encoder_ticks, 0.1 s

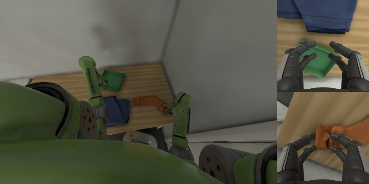R joints -3 -27 41 91 140 127 78, 395 -159 38, 5 9 -99, 49 87 10, 35, tips 18 -25 147, 18 25 147, -18 25 146, -18 -26 146. L joints 33 -23 76 61 61 -149 -37, 403 405 156, 0 0 -100, -41 91 1, 32, tips 18 24 147, 18 -24 146, -18 -24 146, -18 24 146. Torso joints 744. Base. Camera 95 18 792, 46 12 -88, 26 -97 0
2016,1739,2510,3088,3643,3492,2938,35,18,-25,147,18,25,147,-18,25,146,-18,-26,146,2418,1781,2909,2742,2740,350,1625,32,18,24,147,18,-24,146,-18,-24,146,-18,24,146,744,0,0,2048

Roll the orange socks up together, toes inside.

2008,1748,2498,3070,3628,3482,2947,35,18,-26,147,18,25,146,-18,25,146,-18,-25,146,2418,1781,2909,2742,2740,349,1625,32,18,24,147,18,-25,146,-18,-25,146,-18,24,146,744,0,0,2048
